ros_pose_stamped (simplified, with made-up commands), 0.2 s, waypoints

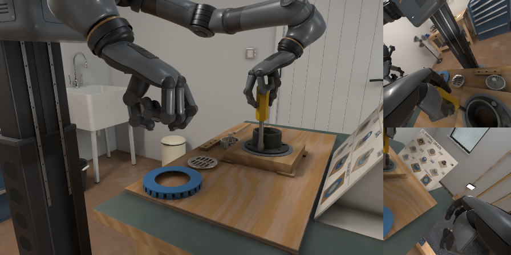R 482 -204 204, 0 0 -100, 99 16 0, 9, tips 17 29 107, 25 64 109, 6 44 75, -13 40 67. L 561 191 192, 1 1 -100, 79 61 1, 25, tips 16 -27 123, 25 -67 124, 6 -70 125, -14 -43 56. Base. Camera 690 -535 319, -41 87 -27, 91 42 0
right_pose: {position: {x: 0.4823, y: -0.2037, z: 0.2039}, orientation: {x: 0.647, y: 0.763, z: 0.002, w: 0.002}}
right_gripper: {position: 0.0088}
right_thumb: {thumb_x: 0.0170, thumb_y: 0.0286, thumb_z: 0.1075}
right_index: {index_x: 0.0255, index_y: 0.0640, index_z: 0.1093}
right_middle: {middle_x: 0.0056, middle_y: 0.0439, middle_z: 0.0750}
right_ring: {ring_x: -0.0131, ring_y: 0.0404, ring_z: 0.0668}
left_pose: {position: {x: 0.5615, y: 0.1906, z: 0.1924}, orientation: {x: 0.442, y: 0.897, z: 0.005, w: 0.002}}
left_gripper: {position: 0.0254}
left_thumb: {thumb_x: 0.0159, thumb_y: -0.0266, thumb_z: 0.1229}
left_index: {index_x: 0.0253, index_y: -0.0668, index_z: 0.1237}
left_middle: {middle_x: 0.0056, middle_y: -0.0703, middle_z: 0.1246}
left_ring: {ring_x: -0.0135, ring_y: -0.0426, ring_z: 0.0562}
base: {forward: 0.0000, left: 0.0000, turn_left: 0.000}

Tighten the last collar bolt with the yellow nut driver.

right_pose: {position: {x: 0.4818, y: -0.2031, z: 0.2043}, orientation: {x: 0.647, y: 0.763, z: 0.002, w: 0.002}}
right_gripper: {position: 0.0089}
right_thumb: {thumb_x: 0.0169, thumb_y: 0.0286, thumb_z: 0.1074}
right_index: {index_x: 0.0256, index_y: 0.0641, index_z: 0.1095}
right_middle: {middle_x: 0.0056, middle_y: 0.0439, middle_z: 0.0751}
right_ring: {ring_x: -0.0132, ring_y: 0.0404, ring_z: 0.0669}
left_pose: {position: {x: 0.5609, y: 0.1900, z: 0.1922}, orientation: {x: 0.271, y: 0.962, z: 0.003, w: 0.005}}
left_gripper: {position: 0.0310}
left_thumb: {thumb_x: 0.0159, thumb_y: -0.0240, thumb_z: 0.1231}
left_index: {index_x: 0.0253, index_y: -0.0699, index_z: 0.1240}
left_middle: {middle_x: 0.0056, middle_y: -0.0736, middle_z: 0.1249}
left_ring: {ring_x: -0.0134, ring_y: -0.0426, ring_z: 0.0561}
